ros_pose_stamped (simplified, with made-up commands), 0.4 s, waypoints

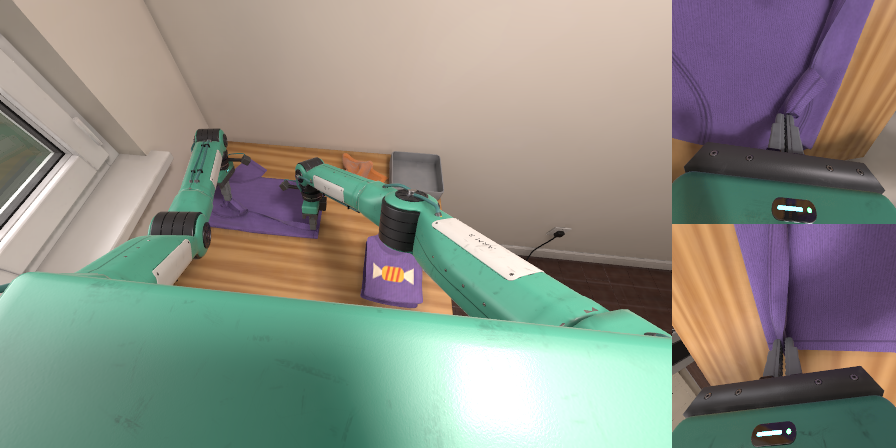R 559 132 31, -31 -1 -95, 95 1 -31, 5. L 631 449 51, -31 0 -95, -95 -1 31, 2. Base. Head 6 60. Camera 123 10 815, 49 5 -87, 10 -99 0
right_pose: {position: {x: 0.5585, y: 0.1318, z: 0.0310}, orientation: {x: -0.696, y: -0.701, z: 0.113, w: 0.109}}
right_gripper: {position: 0.0051}
left_pose: {position: {x: 0.6312, y: 0.4489, z: 0.0508}, orientation: {x: 0.702, y: -0.695, z: -0.113, w: 0.108}}
left_gripper: {position: 0.0018}
base: {forward: 0.0000, left: 0.0000, turn_left: 0.000}
head: {pan: 0.103, tilt: 1.046}

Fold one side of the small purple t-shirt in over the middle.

right_pose: {position: {x: 0.5569, y: 0.1308, z: 0.0321}, orientation: {x: -0.696, y: -0.701, z: 0.113, w: 0.109}}
right_gripper: {position: 0.0069}
left_pose: {position: {x: 0.6313, y: 0.4483, z: 0.0510}, orientation: {x: 0.702, y: -0.695, z: -0.113, w: 0.109}}
left_gripper: {position: 0.0000}
